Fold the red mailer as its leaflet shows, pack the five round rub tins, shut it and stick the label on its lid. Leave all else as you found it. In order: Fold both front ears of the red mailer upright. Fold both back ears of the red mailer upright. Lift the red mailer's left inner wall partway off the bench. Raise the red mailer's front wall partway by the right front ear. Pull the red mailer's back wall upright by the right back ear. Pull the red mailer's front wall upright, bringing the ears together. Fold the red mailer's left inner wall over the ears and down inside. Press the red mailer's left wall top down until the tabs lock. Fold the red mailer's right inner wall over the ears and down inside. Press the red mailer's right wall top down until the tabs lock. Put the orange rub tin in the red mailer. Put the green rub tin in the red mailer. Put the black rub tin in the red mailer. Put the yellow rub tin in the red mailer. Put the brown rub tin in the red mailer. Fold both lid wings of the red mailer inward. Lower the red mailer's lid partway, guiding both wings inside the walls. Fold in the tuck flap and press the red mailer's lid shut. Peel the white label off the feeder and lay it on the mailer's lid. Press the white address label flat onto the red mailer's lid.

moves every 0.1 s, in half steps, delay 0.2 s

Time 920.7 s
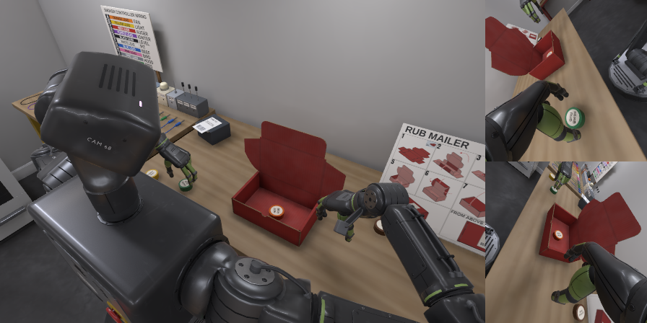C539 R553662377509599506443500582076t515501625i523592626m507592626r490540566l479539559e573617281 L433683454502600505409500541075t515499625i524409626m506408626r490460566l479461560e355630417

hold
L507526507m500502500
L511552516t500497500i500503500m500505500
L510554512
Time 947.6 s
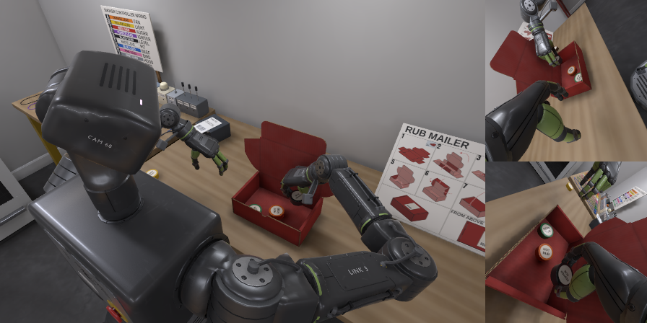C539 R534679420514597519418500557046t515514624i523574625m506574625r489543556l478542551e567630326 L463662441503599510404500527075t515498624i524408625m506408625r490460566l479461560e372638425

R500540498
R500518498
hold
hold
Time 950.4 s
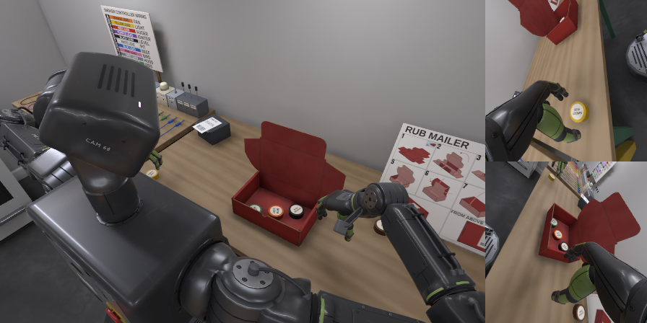C539 R552662377509599506444500583075t515502625i524592625m506592626r490540566l479540559e573615281 L396683473501599514400500508075t515498624i524408625m506408625r490460566l479461560e345598412

R501498496
R503498494 L503494496
hold
hold
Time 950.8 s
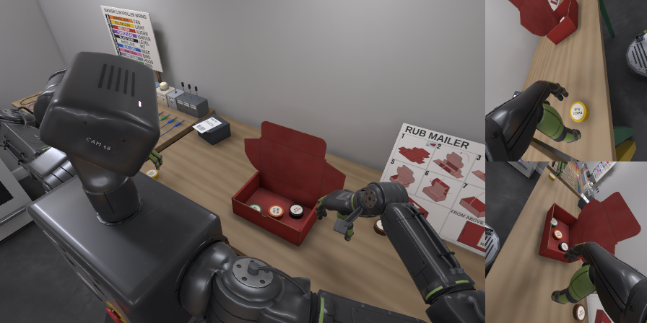C539 R552662377509599506444500583075t515502625i524592625m506592626r490540566l479540559e573615282 L396683473501599514400500508075t515498624i524408625m506408625r490460566l479461560e345598412

hold
L509524496t500495500i500506500m500505500
L516548491
L512554492t499495500i500506500m500505500
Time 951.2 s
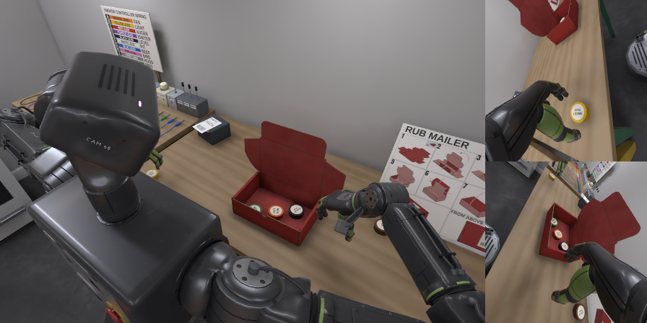C539 R553662377509599506444500583075t515502625i524592625m506592626r490540566l479540559e573615281 L397682473501599514400500508075t515498624i524408625m506408625r490460566l479461560e345598412

L505540497t499496500i500506500m500505500
L500524498t500496500i500506500m500505500
L500510498t500496500i500505500m500505500
L498502498t500496500i500505500m500505500
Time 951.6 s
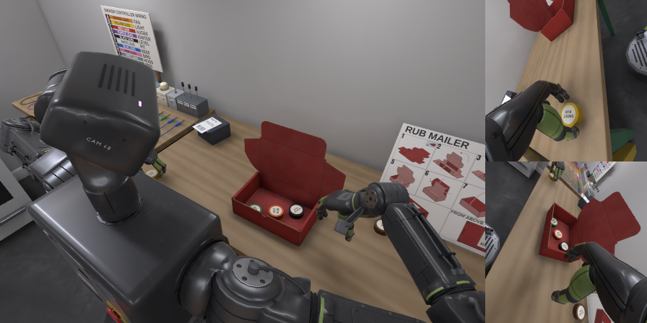C539 R553662377509599506444500583075t515502625i524592625m506592626r490540566l479540559e573615281 L399693472501599514400500508060t515492624i524418625m506416625r490460566l479461560e346606413

Lt500496500i500505500m500505500
Lt500496500i500505500m501505500
Lt500496500i500505500m501505500
L500496498t500501500i500499500m500502500
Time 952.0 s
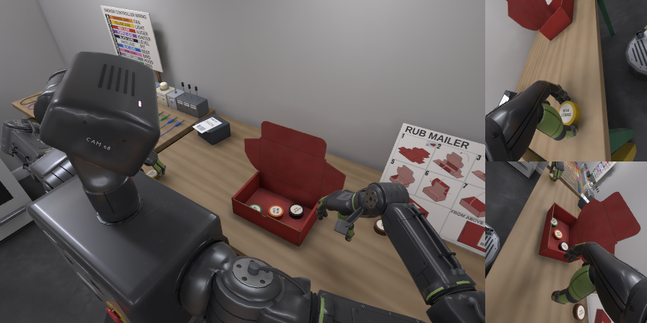C539 R553662377509599506444500583075t515502625i524592625m506592626r490540566l479540559e573615281 L399694472501599514400500508050t515487624i524424625m506422626r490460566l479461560e346607414

Lt501493500i500502500m500503499l500500499
L500494498t501486498i499505499m500505498r500500497l501500497
Lt501481497i499508499m500508498
L500494498r500500497l501499497
L500494498t501482497i499510498m499510497r500500497l501500497
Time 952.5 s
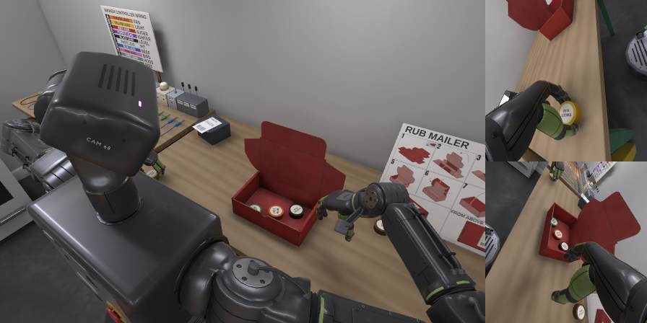C539 R553662377509599506444500583075t515502625i524592625m506592626r490540566l479540559e573615281 L399694472501599514400500508048t515487625i524425625m506424626r490459566l479461559e346607414

L500488498l500500498
L501480496r500500497l500500498
L501468496
L500462498r500499497l500499498
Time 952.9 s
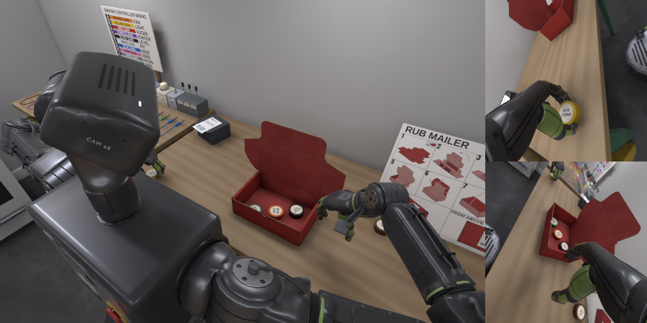C539 R553662377509599506444500583075t515502625i524592625m506592626r490540566l479540559e573615281 L399693472501599514400500508045t515485624i524425625m506424625r490460561l479461555e346606414

L500472498
L500488498
L500496498m500509498r499499498l500499499
hold
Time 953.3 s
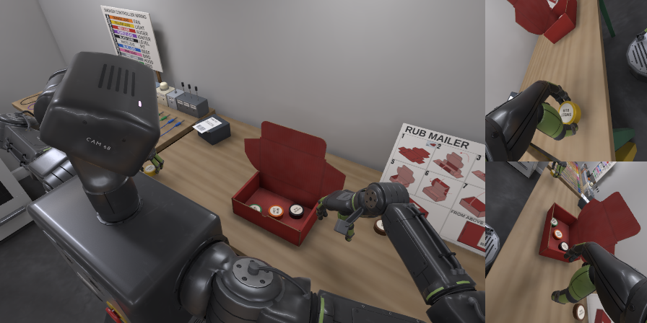C539 R553662377509599506444500583075t515502625i524592625m506592626r490540566l479540559e573615281 L399687472501599514400500508045t515485624i524426625m506424625r490459558l479460553e346601413

L502490498
L511456496500502500500
L524422490
L548416482502506498500
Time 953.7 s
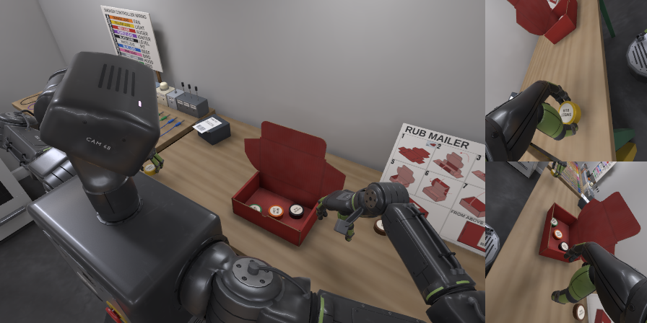C539 R553662377509599506444500583075t515502625i524592625m506592626r490540566l479540559e573615281 L399685472501599514400500508045t515485624i524426625m506424625r490458556l478459551e346601413

L572432473502510498500
L592454466502514498500
L600474464500514498500
L602490464500514498500
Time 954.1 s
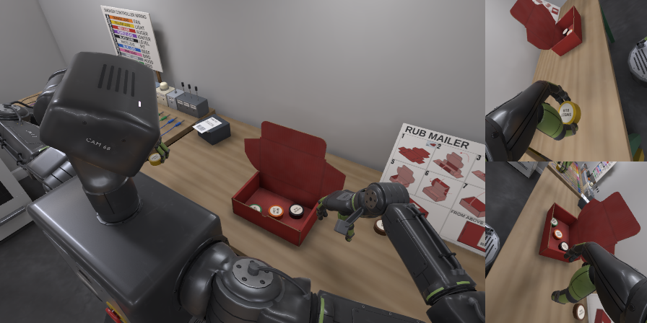C539 R553662377509599506444500583075t515502625i524592625m506592626r490540566l479540559e573615281 L411670468502599515401500514045t515485624i524426625m506424625r490458556l478459551e345594411

L604494464502514498500
L604496464505514497500t500482497r500499499l500499499
L604496464505514497500
L607498463502514498500
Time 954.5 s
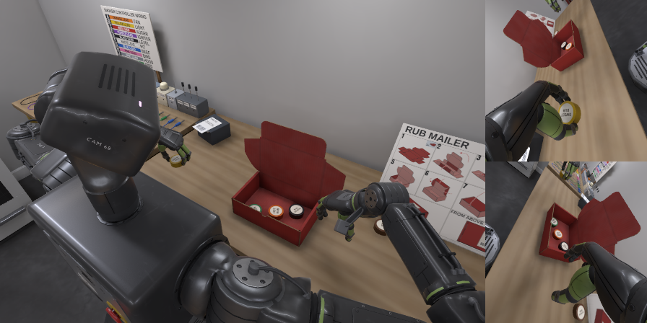C539 R553662377509599506444500583075t515502625i524592625m506592626r490540566l479540559e573615281 L433668461505599516403501524045t515485624i524426625m506424625r490458556l478459551e348612416

L607496463502514498500
L605496462502516498500
L603498462504516499500
L603498462504514499500
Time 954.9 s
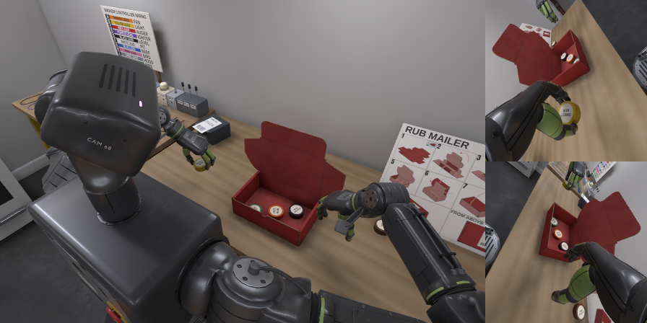C539 R553662377509599506444500583075t515502625i524592625m506592626r490540566l479540559e573615281 L453668455507598517405501532045t515485624i524426625m506424625r490457555l478458551e363631423

L603498462502514498500
L602498464502514498500
L602498464503514496500
L602498464505514497500
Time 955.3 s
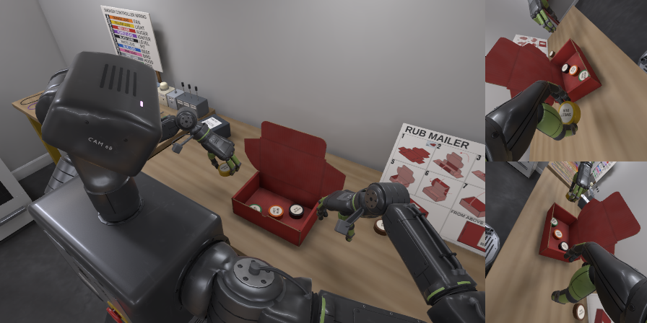C539 R553662377509599506444500583075t515502625i524592625m506592626r490540566l479540559e573615281 L476668447509598519410500543045t515485624i524426625m506424625r490457555l478458551e382641429

L600500466504514499500
L596508467502514498500
L585524471503512496500
L555552480
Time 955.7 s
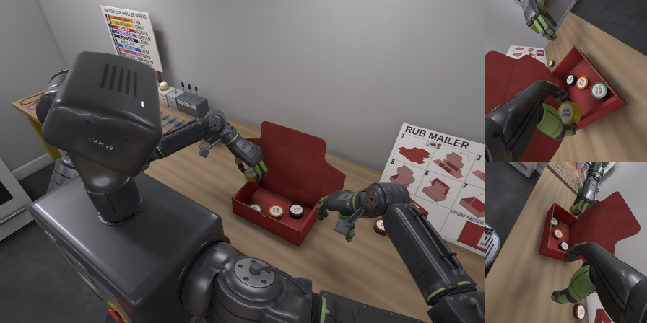C539 R553662377509599506444500583075t515502625i524592625m506592626r490540566l479540559e573615281 L501668439512597520415500553045t514485624i524426625m506424625r490457555l478458551e404644432

L520576490500502498500
L498586498
L494580501
L496562501
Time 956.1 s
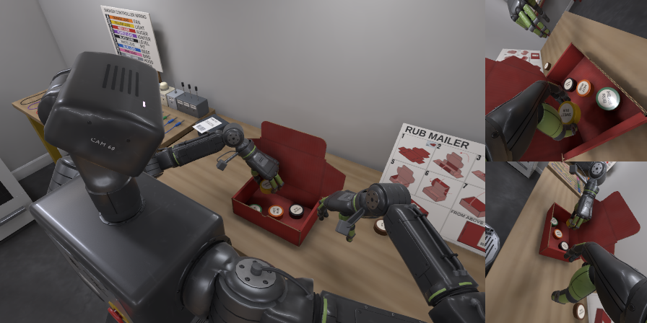C539 R553662377508599506444500583075t515502625i524592625m506592626r490540566l479540559e573615281 L512681435514597520418500557045t514485624i524426625m506424625r490457555l478458551e415649429

L498542500
L498520498
hold
hold
